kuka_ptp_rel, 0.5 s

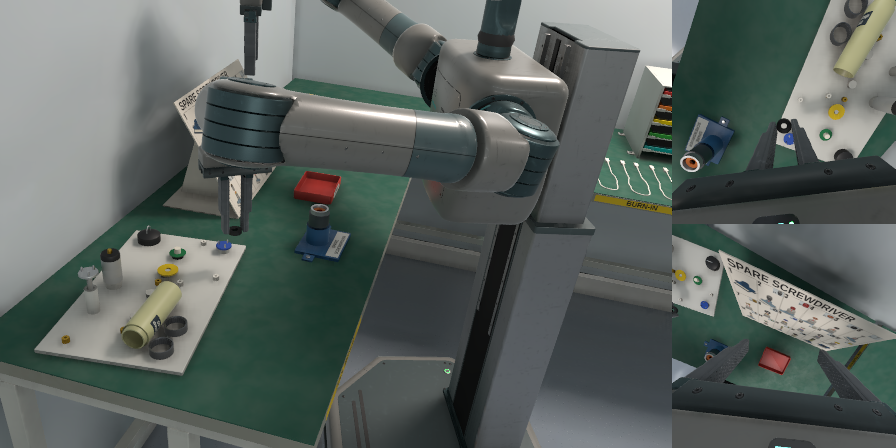R joints 117 60 -90 109 -69 107 -127, 507 -362 326, 0 0 -100, 0 -100 0, 128. L joints 102 22 -105 113 -84 77 19, 516 40 108, 1 0 -100, 94 33 1, 27. Torso joints 612. Camera 440 1066 701, -10 -87 -49, -99 7 8

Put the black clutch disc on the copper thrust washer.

L: PTP_REL {A1 2.49, A2 -10.06, A3 3.21, A4 8.24, A5 1.20, A6 -1.25, A7 17.65}
L: GRIP(23.3)
